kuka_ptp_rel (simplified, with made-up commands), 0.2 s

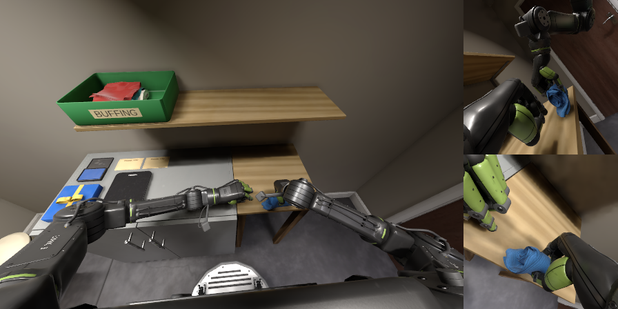R joints 19 49 -48 128 17 -89 59, 366 -223 847, -13 -12 -98, 99 -8 -12, 7, tips 15 32 124, 16 63 125, 7 45 63, -10 43 56, -22 42 51. L joints 49 29 -95 89 17 21 32, 378 -104 860, 10 -73 -68, -9 67 -74, 0, tips 21 -44 80, 17 -47 124, 6 -43 74, -10 -40 66, -22 -38 60. Torso joints 474. Base. Camera 101 -7 1441, 67 -5 -74, -8 -100 0

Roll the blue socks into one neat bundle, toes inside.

R: PTP_REL {A1 4.63, A2 -2.98, A3 0.73, A4 -5.13, A5 8.41, A6 -5.11, A7 -4.49}
R: GRIP(0.0)
